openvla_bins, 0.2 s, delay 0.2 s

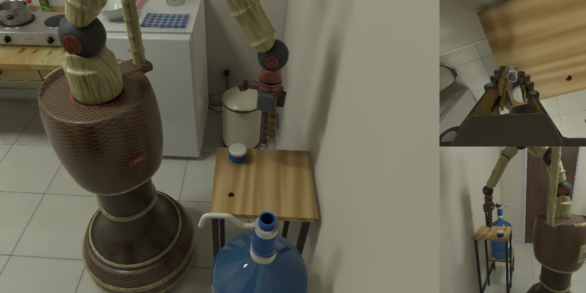R 145 -38 1123, 2 73 69, -33 65 -68, 24. Base. Camera 853, -1 -73 -69

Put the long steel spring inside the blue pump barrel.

128 128 128 128 128 128 40 128 128 128
